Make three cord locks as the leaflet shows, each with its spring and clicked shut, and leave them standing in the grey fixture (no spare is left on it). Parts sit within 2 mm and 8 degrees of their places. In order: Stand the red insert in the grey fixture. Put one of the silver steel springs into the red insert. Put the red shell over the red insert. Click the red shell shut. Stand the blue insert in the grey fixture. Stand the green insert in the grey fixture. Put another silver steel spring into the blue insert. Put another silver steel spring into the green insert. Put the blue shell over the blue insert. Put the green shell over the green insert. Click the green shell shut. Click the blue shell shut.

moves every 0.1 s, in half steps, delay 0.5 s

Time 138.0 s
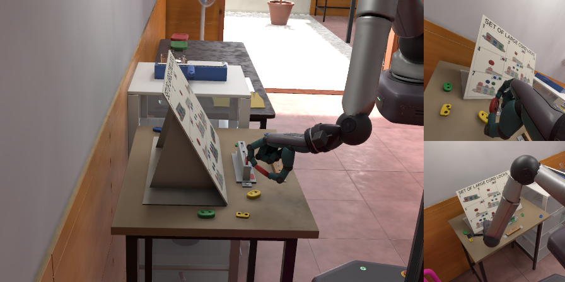C522 R535633536453588500427461556021t517522606i517571608m507544566r490542559l479541554e596520558

R492488542469530526500
R492490542468528527500
R493492541468528527500
R493494541468528527500
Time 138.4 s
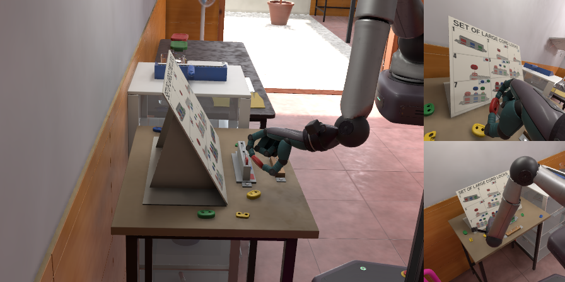C522 R533631543440580496445462574021t517522606i517571608m507544566r490542559l479541554e596521558

R493494538468528527500
R494496537468528527500
R496498533468526527500
R497500531469524526500
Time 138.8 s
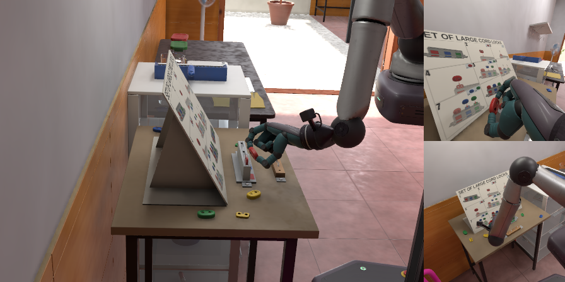C522 R531629550428569494463470588021t517522606i517571608m507544566r490542559l479541554e595522558

R497504525475522523500
R499506521480516517500
R500508514484512513500
R500506508
